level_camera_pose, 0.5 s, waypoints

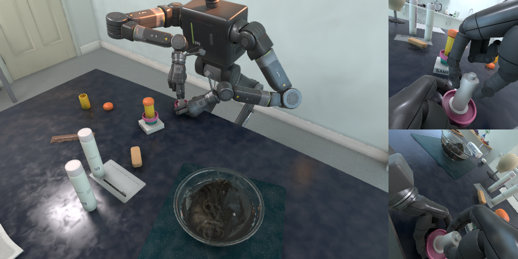R -54 673 1027, 1 100 1, -8 1 -100, 20, tips 14 29 124, 24 62 125, 7 65 125, -10 42 56, -22 42 51. L -54 745 1025, -62 61 49, 63 3 77, 50, tips 15 -12 124, 24 -80 125, 6 -76 125, -10 -43 56, -22 -42 51. Base. Camera 765, 0 65 76, 100 -1 0
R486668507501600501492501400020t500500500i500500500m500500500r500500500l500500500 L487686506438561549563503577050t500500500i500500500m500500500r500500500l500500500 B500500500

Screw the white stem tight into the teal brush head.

R486669506501600501409501460005t503519494i498491497m500491496l501499501 L487686506437561548563503578036t501489499i499508499m500505499l501500500 B499499500
